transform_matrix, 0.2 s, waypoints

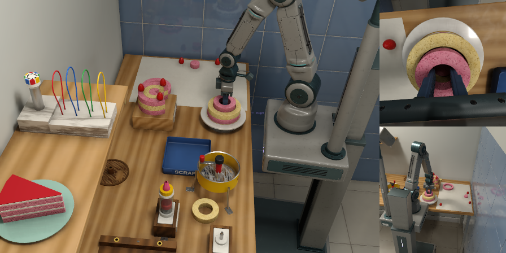R 345 -87 953, 0 0 -100, -9 100 0, 26. Base. Camera 295 1381 2095, 10 -74 -66, -99 -16 3
matrix: -0.996 -0.092 0.004 0.345 -0.092 0.996 -0.003 -0.087 -0.003 -0.003 -1.000 0.953; gripper: 0.026
base: 0.000 0.000 0.000

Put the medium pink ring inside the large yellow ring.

matrix: -0.996 -0.092 0.003 0.345 -0.092 0.996 -0.003 -0.086 -0.003 -0.003 -1.000 0.947; gripper: 0.028
